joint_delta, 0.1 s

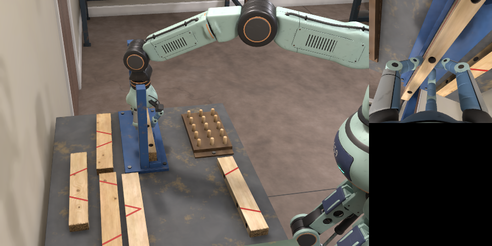R joints 10 64 46 -4 64 -17, 648 -141 63, -3 -8 -100, 99 16 -4, 21, tips 0 -25 147, 12 10 143, -11 10 143. Torso joints 270. Base. Camera 548 1065 876, -2 -83 -56, -100 2 1

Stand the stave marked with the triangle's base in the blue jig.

R505507491517504487485t500511496i497495497m504494497
